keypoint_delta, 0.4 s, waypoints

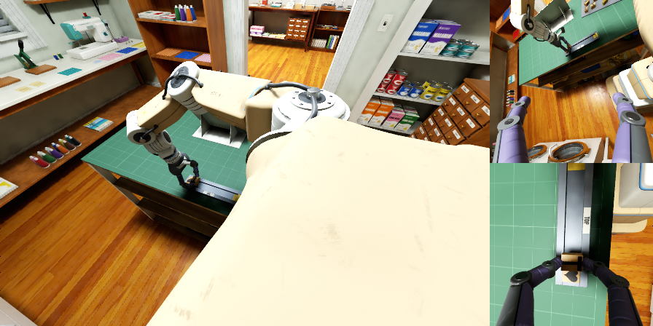R -217 587 398, 27 96 2, -35 12 -93, 27, tips 0 -21 145, 0 23 146. L -271 253 -27, -4 77 64, 76 43 -48, 126, tips 0 75 146, 0 -74 147. Base. Head -70 50. Camera 1504, 0 77 64, 100 0 0

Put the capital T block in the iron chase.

R501500501495503487505499514t500526488i500462481 L500500500500500500500500500 B500500500
